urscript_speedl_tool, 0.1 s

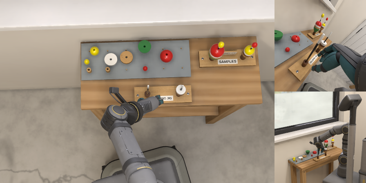R 31 1229 207, 1 96 27, 98 -6 19, 29, tips 12 16 106, 17 66 108, 4 49 99. Camera 1318, -1 98 19, 100 1 0

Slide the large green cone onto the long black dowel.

speedl(in_tool([0.000, 0.000, 0.000, 0.00, 0.00, 0.00]), a=5)
rq_move(75)
set_thumb([0.005, -0.041, -0.020])
set_index([-0.007, 0.027, -0.015])
set_middle([0.005, 0.009, -0.070])
